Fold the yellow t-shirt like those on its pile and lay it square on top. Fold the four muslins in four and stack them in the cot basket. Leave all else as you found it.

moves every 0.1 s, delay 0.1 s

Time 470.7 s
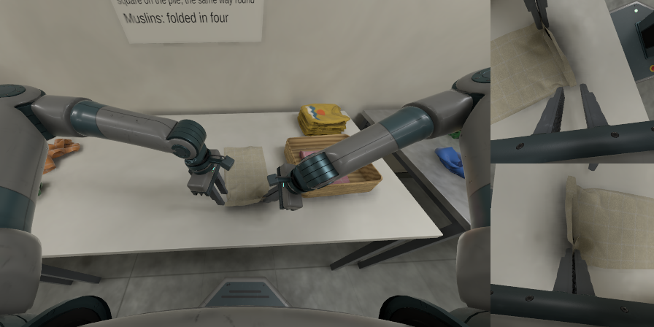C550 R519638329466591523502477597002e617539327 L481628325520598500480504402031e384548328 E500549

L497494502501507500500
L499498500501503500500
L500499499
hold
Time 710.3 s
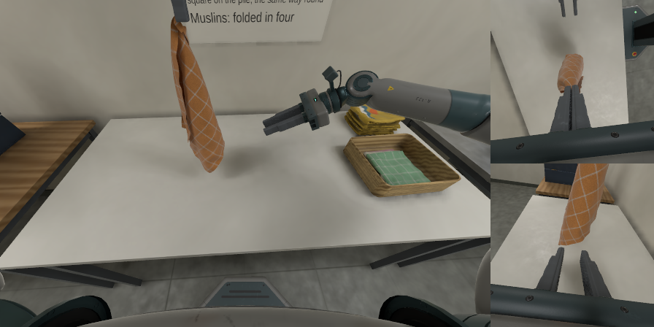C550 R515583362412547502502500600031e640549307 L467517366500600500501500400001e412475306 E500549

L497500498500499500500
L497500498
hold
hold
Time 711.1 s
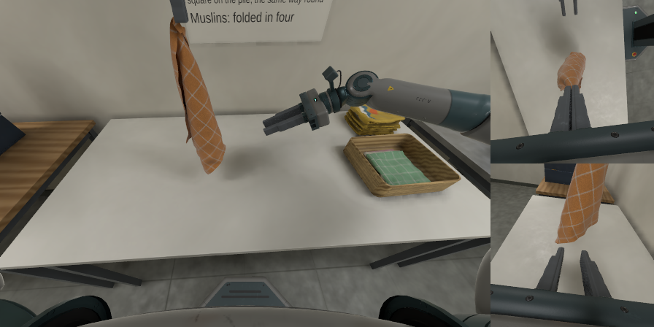C550 R515583362412547502502500600031e640549307 L467517366500600500502500400001e411475306 E500549

hold
hold
hold
hold
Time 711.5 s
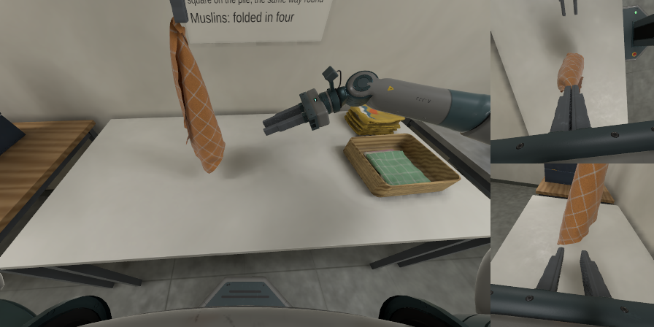C550 R515583362412547502502500600031e640549307 L467517366500600500502500400001e411475306 E500549

hold
hold
hold
hold
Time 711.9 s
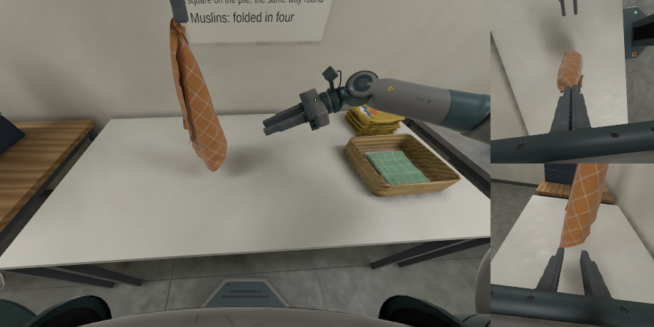C550 R515583362412547502502500600031e640549307 L467517366500600500502500400001e411475306 E500549

hold
hold
hold
hold
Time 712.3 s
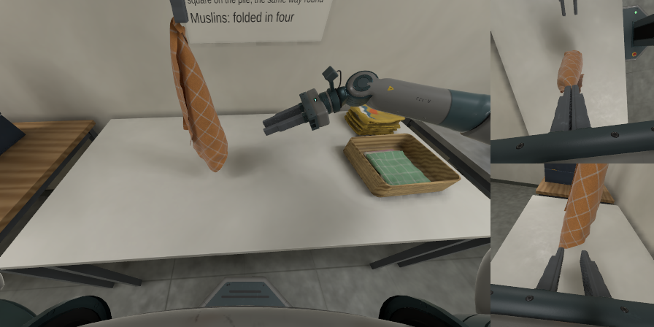C550 R515583362412547502502500600031e640549307 L467517366500600500502500400001e411475306 E500549

hold
hold
hold
hold
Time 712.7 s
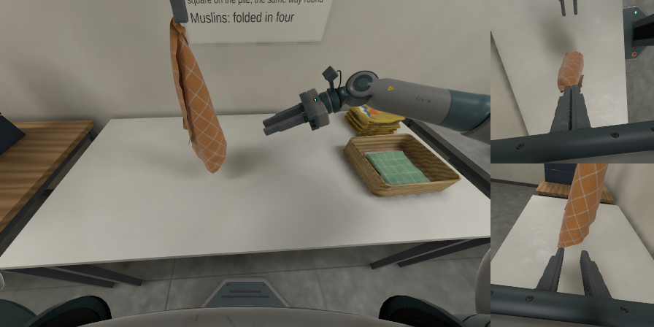C550 R515583362412547502502500600031e640549307 L467517366500600500502500400001e411475306 E500549

hold
hold
hold
hold
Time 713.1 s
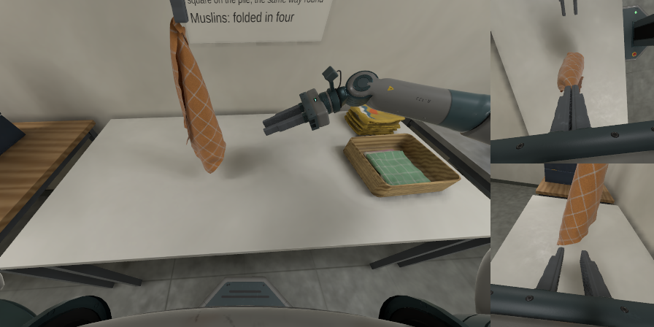C550 R515583362412547502502500600031e640549307 L467517366500600500502500400001e411475306 E500549

hold
hold
hold
hold
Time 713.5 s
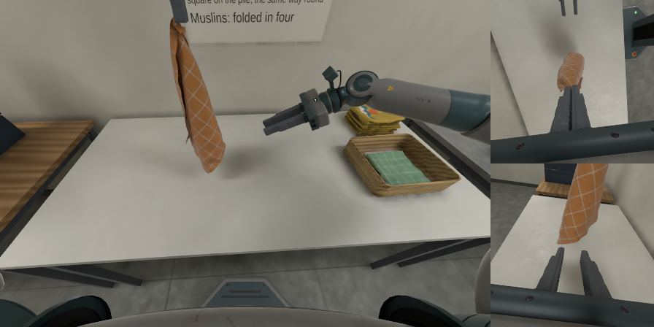C550 R515583362412547502502500600031e640549307 L467517366500600500502500400001e411475306 E500549

hold
hold
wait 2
R498499499 L499499499500499500500
L499499499500497500500
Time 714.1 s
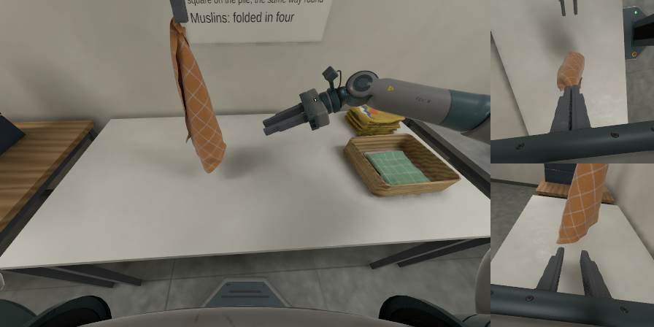C550 R515583362412547502502500600031e640549307 L467517366500600500502500400001e411475306 E500549

R496500498500499501500 L499499499500494500500
R494500498 L499499500500491499500e503497499
R492501497500499502500 L499499500500487499500
R490500497500499502500 L499499501500483500500
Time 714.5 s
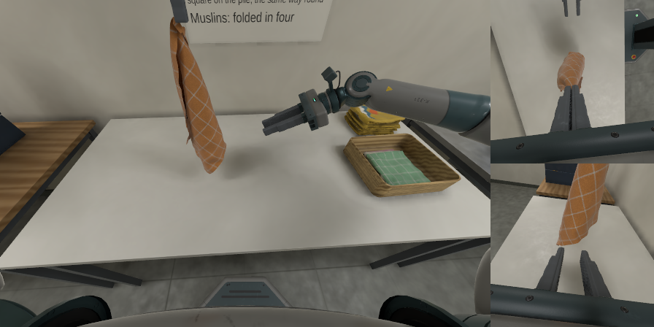C550 R515583362412547501501500600031e640550307 L467517366500600500506500400001e412475306 E500549

R488501497500499503500 L499499501500480500500
R487501497500499503500 L500499502501478500500
R487502497500499503500 L499499502501477500500
R487502497500499503500 L499499502500477500500e509496498
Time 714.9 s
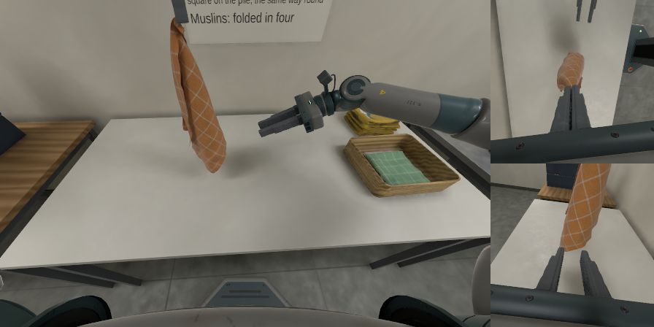C550 R511584361410544500500500600031e639552309 L467518367500600500529500404001e413474305 E500549

R487501497500499503500 L499499501500477500500
R486501497500500503500 L500500502500477500500
R486501497500499503500 L500499502500477500500
R486502496501499503500 L500499502500477500500
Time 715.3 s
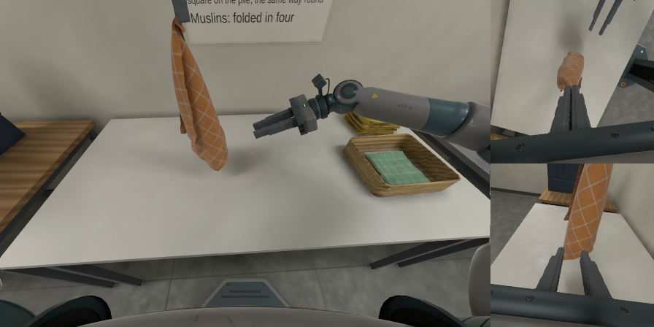C550 R507584361409541499499501600031e637554311 L467518368500600500554500416001e415472304 E500549

R487502497501499503500 L499499502500477500500
R487502497500499503500e494506506 L500499502500477500500
R487501497500499503500 L500499502501477500500
R487501497500499503500 L500499502501477500500e504502504
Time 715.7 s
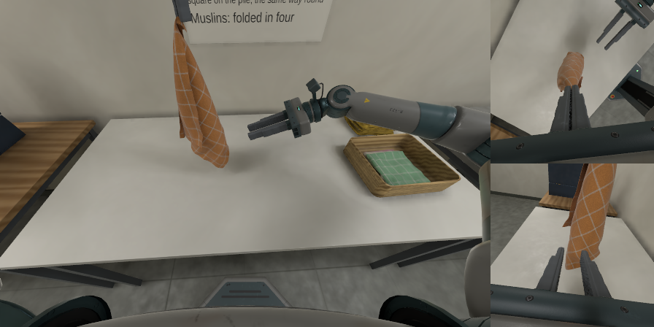C550 R503585360407538498498500600031e635557313 L467518369500600500573500432001e417471303 E500549

R487501497500499503500 L499499502500477500500
R486502497500499503500 L499500501500477500500
R486502497500499503500 L499500502500477500500
R487502497500499503500 L500499501500478500500
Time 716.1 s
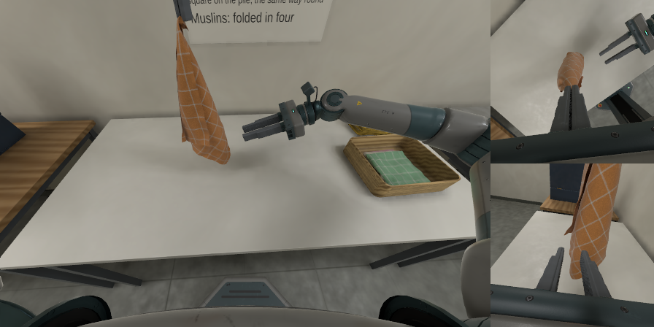C550 R498586359406534497496500600031e632559315 L468518371500600500590500457001e418471304 E500549

R487501496500499503500 L500499501500478500500e503505507
R488502497500500503500 L500499501500479500500
R489502497500500503500 L499500502500480500500
R490501498 L499499502500483500500
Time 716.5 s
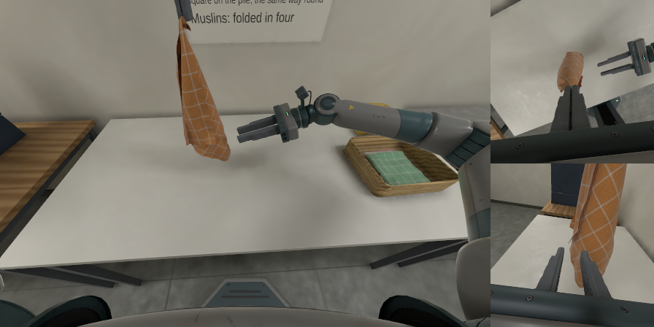C550 R493587359405531495495500600031e630563317 L468518372500600500598500482001e419471305 E500549

R492500497500499502500 L500499500500486500500
R493499498 L500499499500489500500
R495500498 L499499499501492500500e500506506
L499499499501495500500
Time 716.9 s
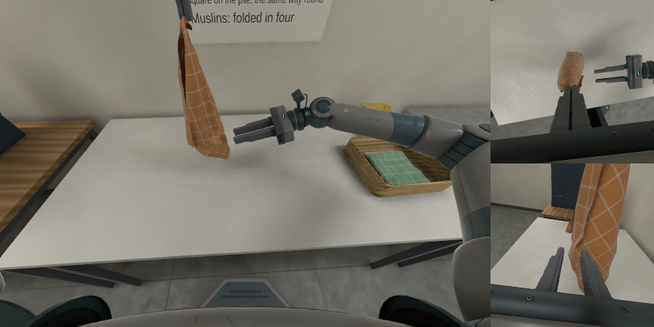C550 R491588358404528495495500600031e628565318 L468518372500600500600500501001e420471305 E500549

R498500499
L499499499500499499500
hold
hold
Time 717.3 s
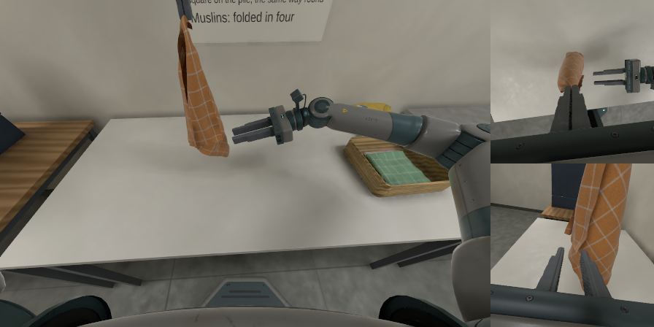C550 R490588358404528495495500600031e628565318 L468517373500600500600500505001e419472305 E500549

hold
hold
R499499499
R498499499
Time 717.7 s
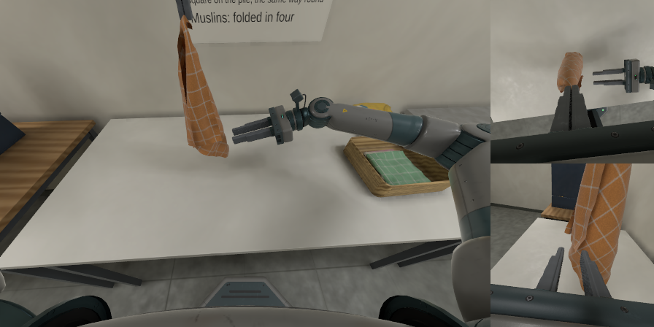C550 R490588358404528495495500600031e628565318 L468517373500600500600500505001e419472305 E500549

hold
hold
hold
hold
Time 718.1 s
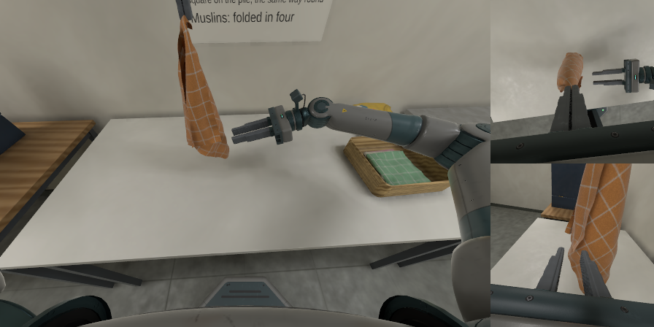C550 R490588358404528495495500600031e628565318 L468517373500600500600500505001e419472305 E500549

hold
hold
hold
hold
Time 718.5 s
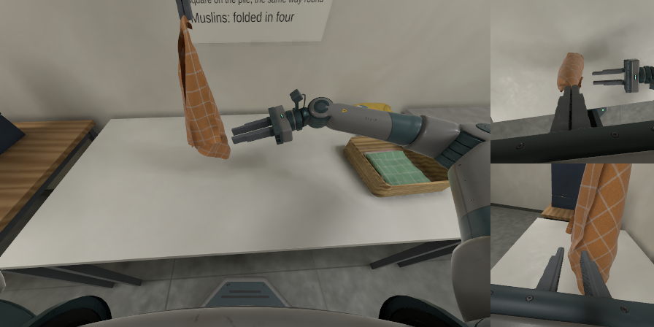C550 R490588358404528495495500600031e628565318 L468517373500600500600500505001e419472305 E500549

hold
hold
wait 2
R498499499
R496500498
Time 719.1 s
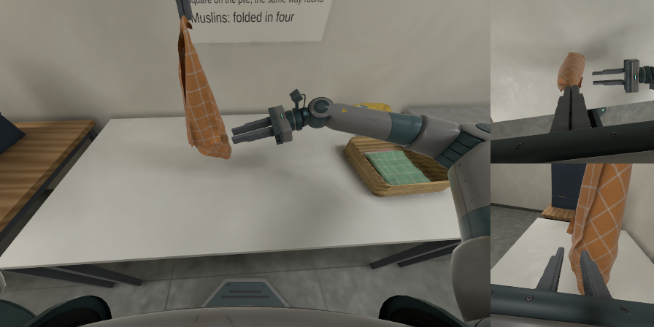C550 R490588358404528495495500600031e628565318 L468517373500600500600500505001e419472305 E500549

R493502498
R490503497
R487504497
R485505497
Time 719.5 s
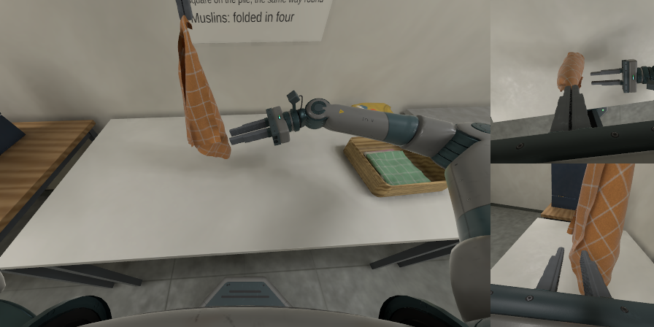C550 R487588358404528495494500600031e626565319 L468517373500600500600500505001e419472305 E500549

R484505497
R484505497
R484504497
R484504497
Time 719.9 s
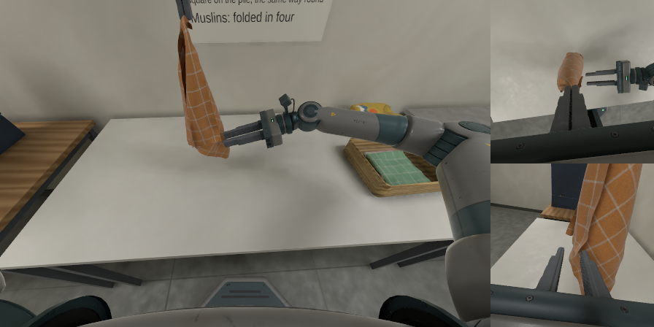C550 R483590357404528494494500600031e623566322 L468517373500600500600500505001e419472305 E500549

R485503494
R486502491
R488501489
R489500488
